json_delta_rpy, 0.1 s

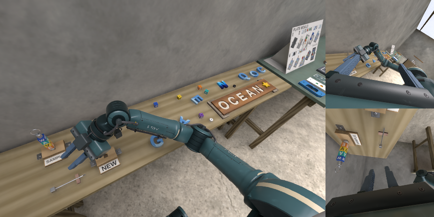R 503 108 152, 8 80 -59, -96 -10 -27, 30. L 352 203 338, 37 -93 -7, -85 -37 38, 110. Base. Camera 218 28 632, 46 -44 -77, -61 -79 9

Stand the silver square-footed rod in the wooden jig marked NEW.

{"right": {"position": {"x": 2.6, "y": 14.8, "z": -12.0}, "rotation": {"roll": -2.6, "pitch": 2.8, "yaw": -2.1}}}
